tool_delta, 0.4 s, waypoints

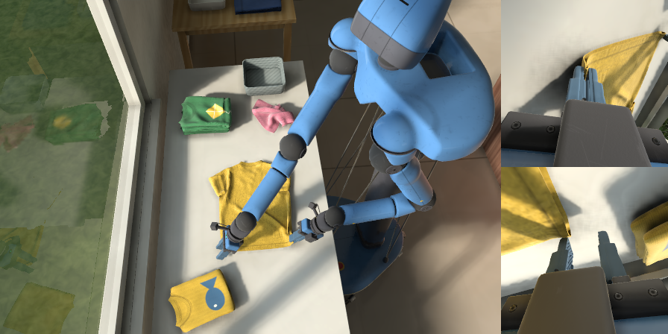R -197 1647 722, -51 85 -15, 7 -14 -99, 36. L 93 1647 773, -67 74 -3, -74 -67 6, 4. Base. Camera 1676, -4 83 56, 100 5 0

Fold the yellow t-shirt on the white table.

R490500470500502507503 L500500500500500500502 B500500500
